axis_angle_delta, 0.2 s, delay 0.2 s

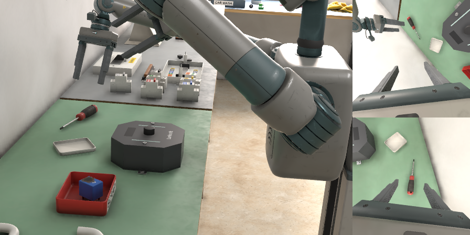R 710 -398 979, 15 36 -92, 93 -37 0, 89. L 550 -133 1179, 79 -21 -57, -40 53 -75, 89. Base. Camera 277 1380 1512, 7 -94 -34, -99 -9 5

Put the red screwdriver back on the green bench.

right position: -0.1 -0.2 0.5; rotation: -0.37 0.90 0.22 0.2
left position: 0.0 0.0 0.0
base: 0.0 0.0 0.0
